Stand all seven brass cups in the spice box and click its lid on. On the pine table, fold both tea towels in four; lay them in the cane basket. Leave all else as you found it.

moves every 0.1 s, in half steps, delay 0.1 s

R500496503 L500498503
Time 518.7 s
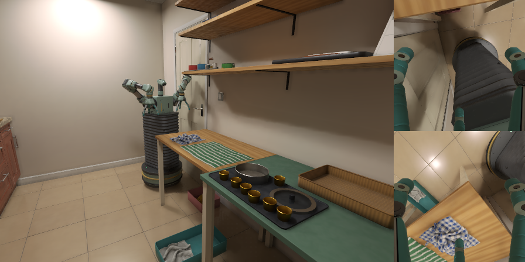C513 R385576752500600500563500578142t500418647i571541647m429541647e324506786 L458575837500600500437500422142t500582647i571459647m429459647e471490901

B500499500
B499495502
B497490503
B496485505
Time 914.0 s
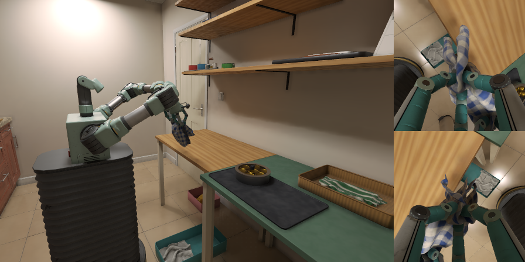C513 R479565564533593519420538454007t500489644i502506644m484507643e464517483 L461565595532593518581463545006t500511643i504494644m485496642e382515621

B499439500
B499444500
B499449501
B499455501
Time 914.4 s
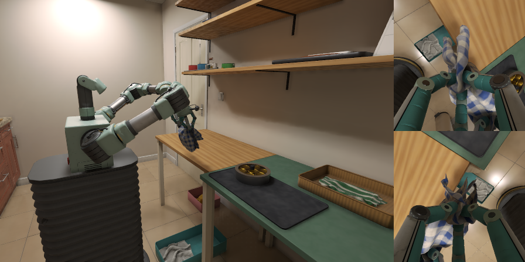C513 R491565542533593519420538454007t500489644i502506644m484507643e476517462 L473565573532593519581463545006t500511643i504494644m485496642e394515599

B499462500
B499470500
B499478500
B500486500
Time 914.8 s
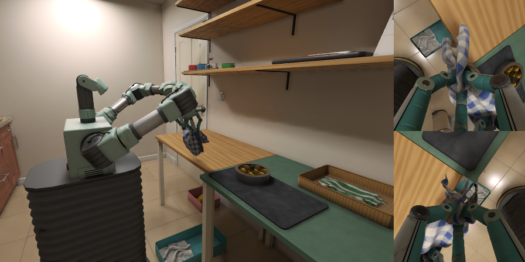C513 R497565530533593519420538454007t500489644i502506644m484507643e482517450 L480565560532593519581463545006t500511643i504494644m485496642e400515587

B500493500
B502495500
B504491500
B508484500
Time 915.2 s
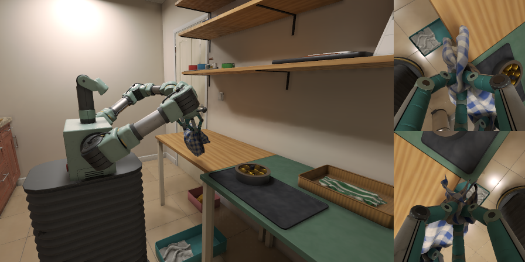C513 R498564529533593518420538454007t500489644i502506644m484507643e485517447 L481564559533593518581463545006t500511643i504494644m485496642e403515585

B511476500
B515468500
B518461500
B520455500
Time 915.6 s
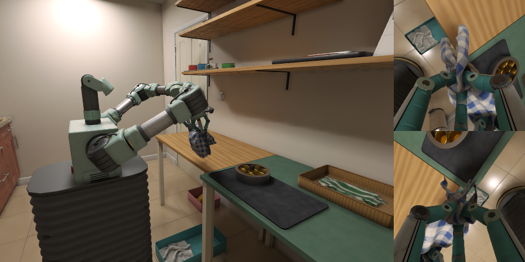C513 R510564520533593519420538454007t500489644i502506644m484507643e496517439 L493565550532593518581463545006t500511643i504494644m485496642e415515576

B522451500
B525446500
B527442500
B528439500
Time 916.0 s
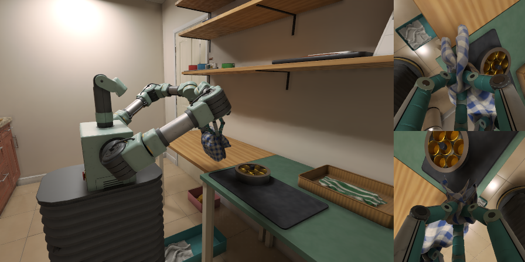C513 R530564506533593519420538454007t500489644i502506644m484507643e517517424 L513565536532593518581463545006t500511643i504494644m485496642e435515562

B529437499
B529435499
B530435500
B530435500
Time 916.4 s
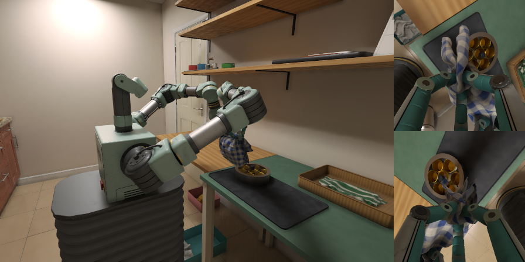C513 R556565487533593519420538454007t500489644i502506644m484507643e541517406 L538565518532593518581463545006t500511643i504494644m485496642e460515544

B529436500
B528438500
B527442500
B525446500
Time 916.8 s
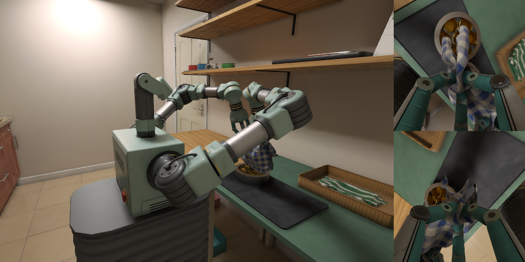C513 R580565470533593519420538454007t500489644i502506644m484507643e565517389 L563565500532593519581463545006t500511643i504494644m485496642e483515527

B523450500
B520455500
B518460500
B515467500
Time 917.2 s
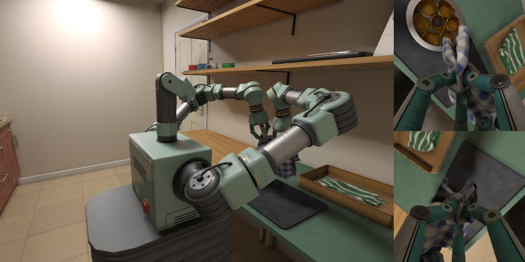C513 R597565457533593519420538454007t500489644i502506644m484507643e582517376 L580565487532593519581463545006t500511643i504494644m485496642e501515514

B512474500
B509481500
B505488500
hold
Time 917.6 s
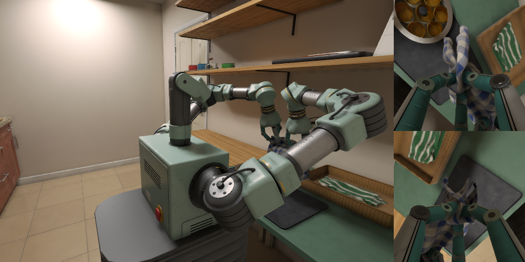C513 R605565451533593519420538454007t500489644i502506644m484507643e590517371 L588565482532593519581463545006t500511643i504494644m485496642e509515508

hold
hold
hold
hold
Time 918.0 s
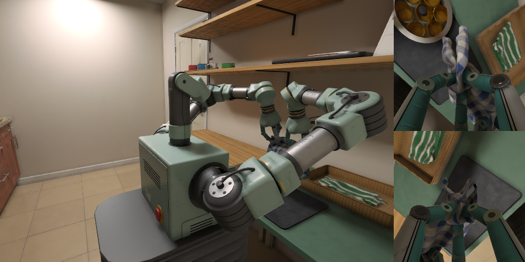C513 R604564452533593519420538454007t500489644i502506644m484507643e590517371 L587564482532593518581463545006t500511643i504494644m485496642e509515508

hold
hold
hold
hold
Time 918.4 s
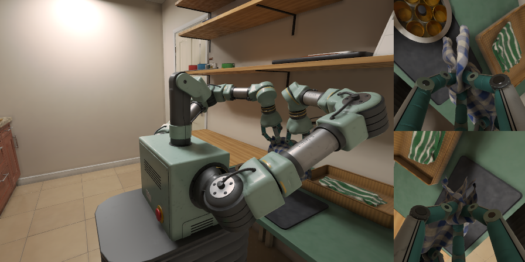C513 R605565451533593519420538454007t500489644i502506644m484507643e590517371 L588565482532593518581463545006t500511643i504494644m485496642e509515508

hold
hold
L498498499
hold
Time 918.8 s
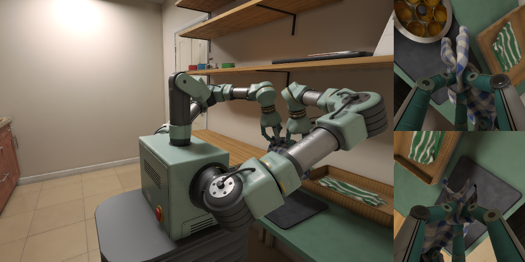C513 R605565451533593519420538454007t500489644i502506644m484507643e590517371 L588565482532593518581463545006t500511643i504494644m485496642e509515508

hold
hold
hold
hold
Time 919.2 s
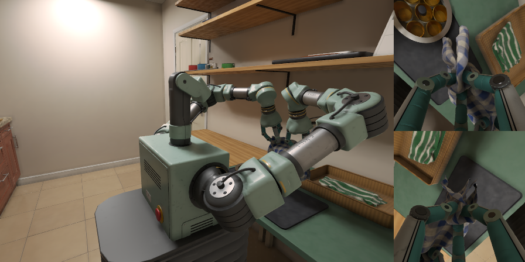C513 R605565451533593519420538454007t500489644i502506644m484507643e590517371 L588565482532593518581463545006t500511643i504494644m485496642e509515508

hold
hold
hold
hold
B503497500
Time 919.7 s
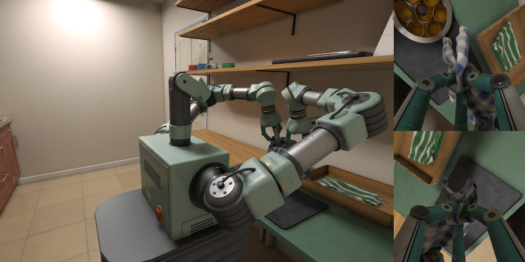C513 R605565451533593519420538454007t500489644i502506644m484507643e590517371 L588565482532593518581463545006t500511643i504494644m485496642e509515508

B510489500
B520477501
B530467502
B536461502
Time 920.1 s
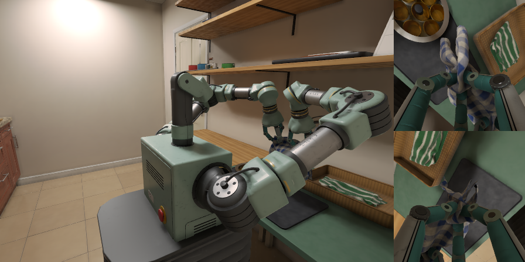C513 R611564450534592518420538454007t500489644i502506644m484507643e601517367 L594564480533593518581462545006t500511643i504494644m485496642e520515504

B538459501
B535461501
R486492501 B529468501
B520478501
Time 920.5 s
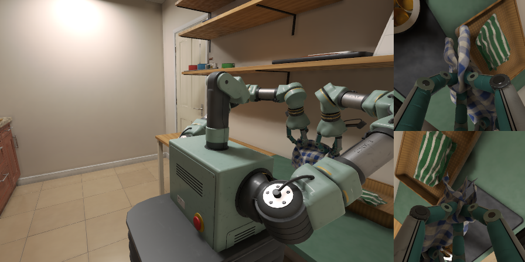C513 R636565442532593519420537454007t500489644i502506644m484507643e622517361 L619566472531593519581463545006t500511643i504494644m485496642e540515498

B510489500
hold
hold
hold
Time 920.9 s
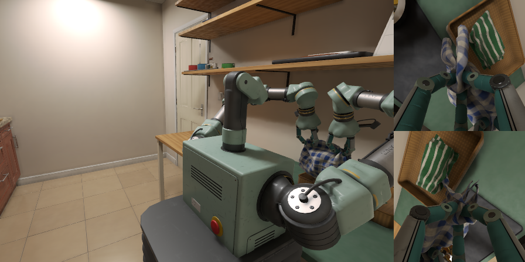C513 R640564441533593519420538453007t500489644i502506644m484507643e626516360 L622565471532593519581463546006t500511643i504494644m485496642e543515497

L504500498
hold
hold
hold
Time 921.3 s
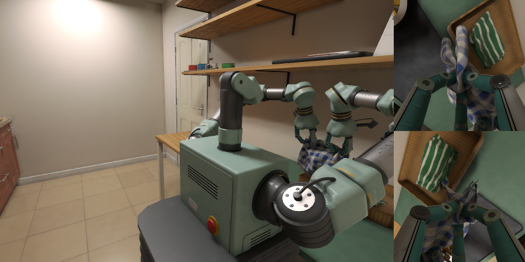C513 R640565441533593519420538454007t500489644i502506644m484507643e626517360 L623565471532593519581463545006t500511643i504494644m485496642e544515497

hold
hold
hold
hold
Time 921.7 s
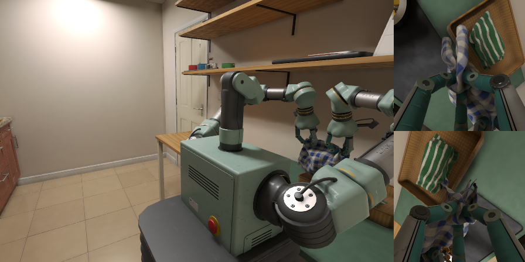C513 R640564441533593519420538453007t500489644i502506644m484507643e626517360 L622565471532593519581463546006t500511643i504494644m485496642e544515497

hold
hold
R504496500501500498500 L504496500501500498500
R514496504503500495500 L514494504503500495500
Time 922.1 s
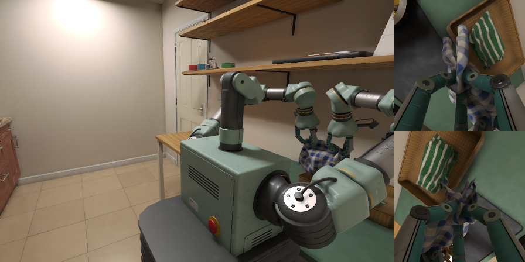C513 R640565441533593519420538453007t500489644i502506644m484507643e626517360 L623565471532593519581463546006t500511643i504494644m485496642e544515497

R528494507505500491500 L527494509505500491500
R540494511506500490500 L539494513506500490500
R552494514507500488500 L551496516508500486500
R561496519509500484500 L559494518509500484500
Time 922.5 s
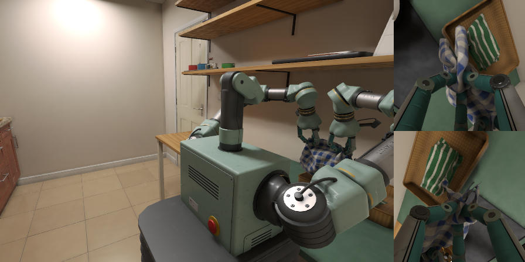C513 R645564443537590521422543455007t500489644i502506644m484507643e627518360 L628564473536591521579458545006t500511643i504494644m485496642e546516495

R567496520510500483500 L565494519510500483500
R569496521511500481500t500519489 L567494520511498481500
R569496521511500481500 L569496521511498481500
R567496520511502481500 L568496523511500481500
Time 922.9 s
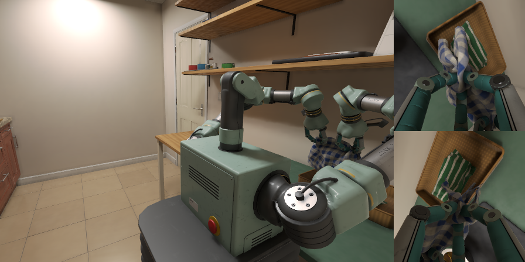C513 R657564447545585526426552457007t500489645i502506644m484507643e628521361 L640564477545585526574448542006t500511643i504494644m485496642e551518493

R567498520511502481500 L569498521511500481500
R568500518511500481500 L568500523512500479500
R570500519512500479500 L569502521513500477500
R568502518512500479500 L569504521513500477500
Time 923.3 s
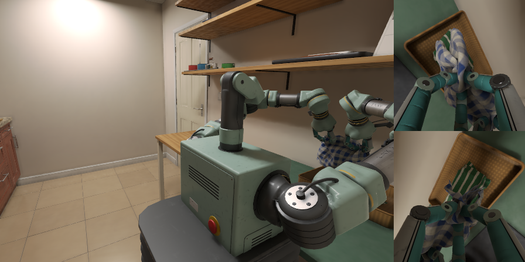C513 R670564451554578531433563461007t500489645i502506644m484507643e630525362 L653564481554578532568437539006t500511643i504494644m486496642e557522490

R568504518513500477500 L567504520513500477500
R568508518513500477500 L567508520513500477500
R570510519513500477500 L569508521513500477500
R568512518513500477500 L569512521513500477500
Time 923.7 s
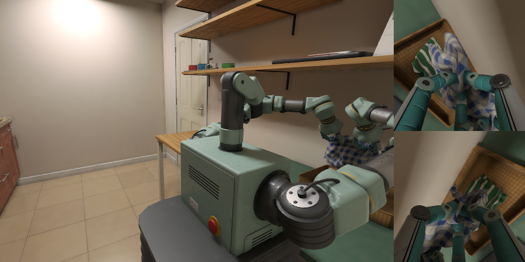C513 R682565455564568537441574466007t500489645i502506644m484507643e632531364 L665565484563568537559427534006t500511643i504494644m486496642e562528487

R567512520513500477500 L568512523513500477500
R567514520513500477500 L566514522513500477500
R565516519513500477500 L564516521511500476500
R562518520513500477500i478482480 L562518520511500476500
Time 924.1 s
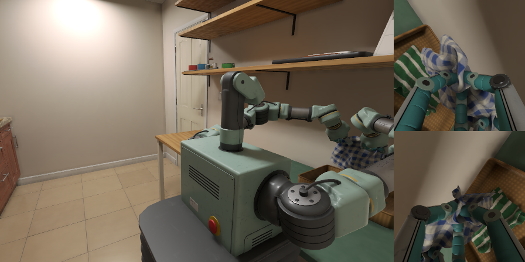C513 R695567458572556542452583472007t500489645i502506644m484507643e634539366 L678567488571557541549418528006t500511643i504494644m486496642e568536484

R558520520512500479500 L558520520513500477500
R550520517511500481500 L549520519512500479500
R542518515510500483500 L539520516510500483500
R532516512508500486500 L531516514508500486500
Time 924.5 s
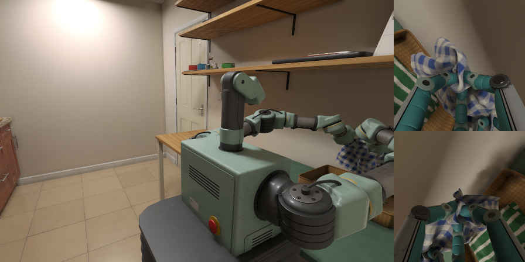C513 R706571462577545545462590477007t500489645i502506644m484507643e635547369 L688571492578544545539410522005t500511643i504494644m486496642e573544480

R526512508506502490500 L525512510506500490500
R516508505505502491500 L517508507505500491500
R508504502
hold
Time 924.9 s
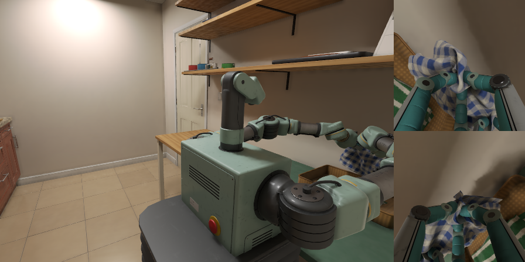C513 R711573464580538546467592481007t500489645i502506644m484507643e635551371 L694573494580538546533408519005t500511643i504494644m486496642e576549477

hold
hold
hold
hold
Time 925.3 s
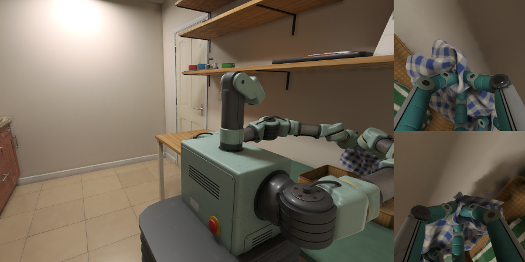C513 R711574464580537546468593481007t500489645i502506644m484507643e635551371 L694573494580538546533407519005t500511643i504494644m486496642e576549477

hold
hold
hold
R500500500 L498502503
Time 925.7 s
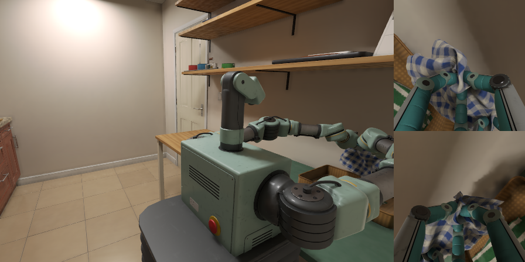C513 R711574464580537546468593481007t500489645i502506644m484507643e635551372 L694574494580538546533407519005t500511643i504494644m486496642e576549477

R502506504 L501508505e510512483
R508516507 L505518507e512518479
R510524506501500498500 L507524508501500498500e513520477
R509532505 L507532508
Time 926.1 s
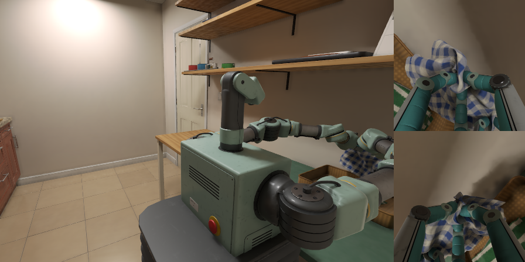C513 R712575465580537546468593481007t500489645i502506644m484507643e634553374 L695576495580537546533407519005t500511643i504494644m486496642e577550475

R505538503 L503538506
R499538502499498502500m522490487 L498540503499498502500
R493540496497500505500 L491540499497500505500
R484538491494500510500 L481540493494500510500
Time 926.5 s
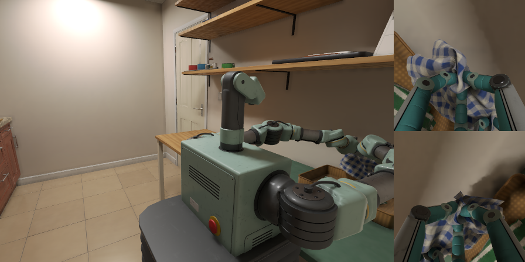C513 R713583466580538547467593481007t500489645i502506644m484507643e634558375 L696583496580538546533407519005t500511643i504494644m486496642e578554473

R477538487492500514500 L474536489492500514500
R472534484490500517500 L470532485491500516500
R469530482489500519500 L468530484490500517500
R467526481489500519500 L464526482489500519500
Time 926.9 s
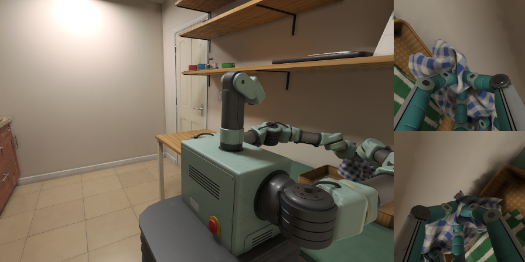C513 R710590464577546545460589477007t500489645i502506644m484507643e635558373 L693590494577546544540411523005t500511643i504494644m486496642e577554476

R464524479489500519500 L463524481489500519500
R464524479489500519500 L460522481488500521500
R462522478489500519500 L460524481488500521500
R464522479489500519500 L461524480489500519500
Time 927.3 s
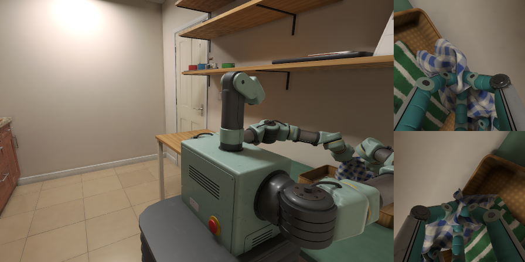C513 R704595460571558541450582471007t500489645i502506644m484507643e636556370 L687595491571558541550418529005t500511643i504494644m486496642e575552479

R464524479489500519500 L461524480489500519500
R464526479489500519500 L463524481490500517500
R464526479489500519500 L464524482490500517500
R465526480488500516500 L464526482490500517500
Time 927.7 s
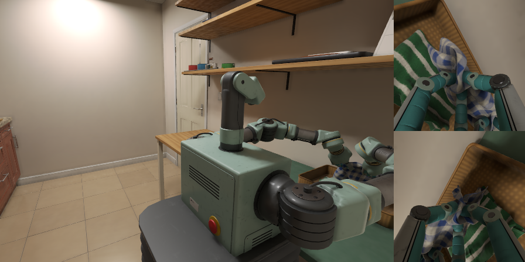C513 R698600457563568537441574466007t500489645i502506644m484507643e636555368 L681600487564568537559426534005t500511643i504494644m486496642e574551481

R465526480488500516500 L464526482490500517500
R467526481490500517500 L464528482490500517500
R467526481490500517500 L464528482490500517500
R467526481490500517500 L466528483489500519500
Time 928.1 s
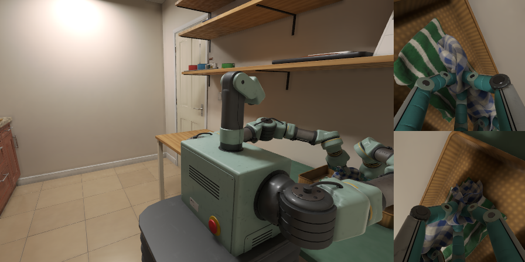C513 R693605454556576533434565462007t500489645i502506644m484507643e637555367 L675605484557576532566435538005t500511643i504494644m486496642e573551482

R467528481490500517500 L466530483489500519500
R469530482489500519500 L468530484489500519500
R469530482489500519500 L468530484490500517500
R472528484490500517500 L471528486491498516500
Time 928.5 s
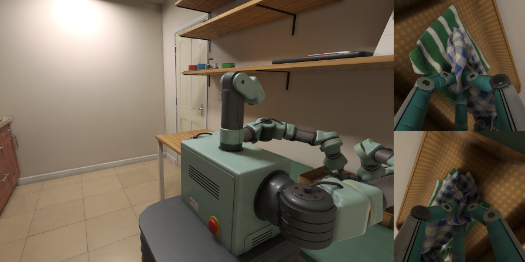C513 R687611451547584528428555458007t500489645i502506644m484507643e637555367 L670611481548584527573445542005t500511643i504494644m486496642e573552482

R474524485491500516500 L473526487492500514500
R479522488493500512500 L476522489492500514500
R483518490494500510500 L480518491493500512500
R486514492495500509500 L485512494495500509500
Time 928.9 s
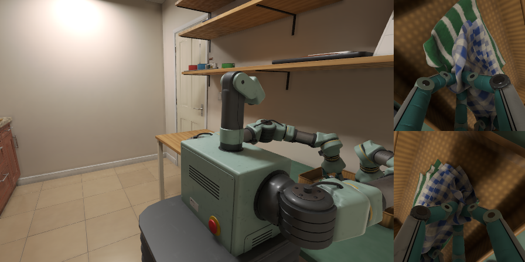C513 R683616448540589524423546455007t500489645i502506644m484507643e637556368 L666616478540589523577454545005t500511643i504494644m486496642e574554482

R490508494 L489508496497500505500
R491502495496500502500
L494500499
hold
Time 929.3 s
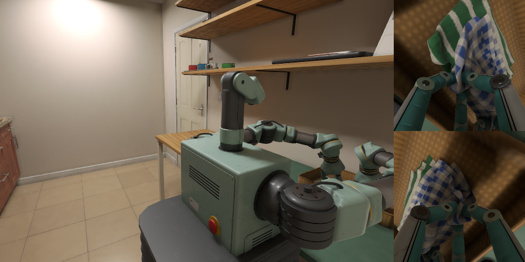C513 R682618447537591522422543454007t500489645i502506644m484507643e637556368 L664618478537590521578457545005t500511643i504494644m486496642e574554481

hold
R498498499
hold
Rt500518489i479483481m521490488 Lt500485491i479516482m518506490
Rt500507495i491490491m512495494 Lt500495497i491509492m510501496
Rt500490500i512502500m498504501 Lt500511501i511497500m496493502
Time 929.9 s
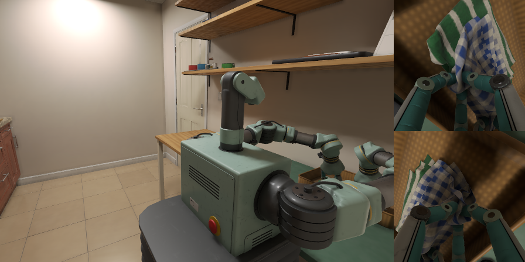C513 R682618447537591521422542454007t500489645i502506644m484507643e637557368 L664618477537590521578457545006t500511643i504494644m486496642e574554482

Rt500480502i524509502m490509503 Lt500519503i522490503m488489505
Rt500480502i526511502m488510503 Lt500520503i523488503m487488505
Rt500487502i518509503 Lt500514502i519490502m488491503
Rt500496500i507504501m495502501 Lt500505501i507496501m495496501
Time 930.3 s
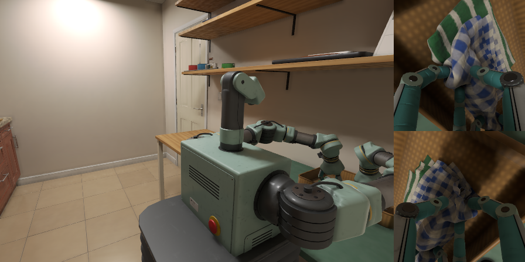C513 R682618447537591521422542454045t500469647i526515646m474515646e637557368 L664618478537590521578457545045t500531646i526484647m474485647e574554482

Lt500500501i501500500m499499500
Lt500498499i497502499m503502499
Rm501500500 Lt500494499i492504498m508505498
Lt500492498i490506497m511506497
